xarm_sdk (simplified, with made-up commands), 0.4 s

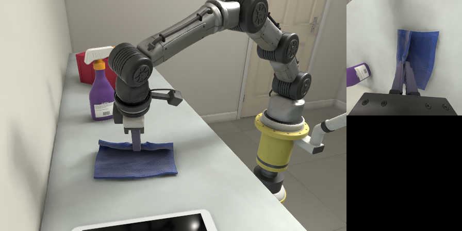R 530 63 47, -12 -40 -91, 27 87 -41, 5. Camera 652 556 374, -36 -82 -45, -92 38 3
arm.set_servo_cartesian([530.4, 62.8, 46.8, -155.5, 0.3, 162.9])
arm.set_gripper_position(54)

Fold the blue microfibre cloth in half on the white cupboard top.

arm.set_servo_cartesian([539.5, 93.3, 33.7, -148.8, 0.0, 163.0])
arm.set_gripper_position(73)
